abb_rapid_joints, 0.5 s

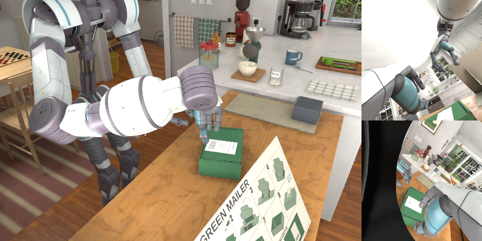R joints 67 40 -37 78 98 -95 -67, 730 -255 232, 4 10 -99, -11 99 9, 43, tips 21 26 153, 30 89 155, 6 90 155. L joints 29 1 -62 108 -77 -82 66, 593 -144 188, 85 25 -47, -45 -13 -88, 27, tips 22 -34 153, 30 -81 154, 6 -81 154. Torso joints 552. Base. Camera 1015 -936 725, -42 74 -52, 88 48 -2
T_ROB_R: MoveAbsJ [67.5,40.2,-37.0,78.4,97.6,-94.6,-67.4], vmax, fine, tool0;
T_ROB_R: g_MoveTo 43.3;
T_ROB_R: Set_thumb [21.4,25.9,153.3];
T_ROB_R: Set_index [30.1,89.4,155.0];
T_ROB_R: Set_middle [6.0,89.8,154.8];
T_ROB_L: MoveAbsJ [29.3,1.2,-62.1,108.0,-77.4,-81.8,66.2], vmax, fine, tool0;
T_ROB_L: g_MoveTo 26.6;
T_ROB_L: Set_thumb [21.8,-34.0,153.0];
T_ROB_L: Set_index [29.6,-81.0,154.2];
T_ROB_L: Set_middle [5.7,-81.1,154.1];
Set_torso [552.3];
Set_base [0.0,0.0,0.0];

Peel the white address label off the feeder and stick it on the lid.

Stop;
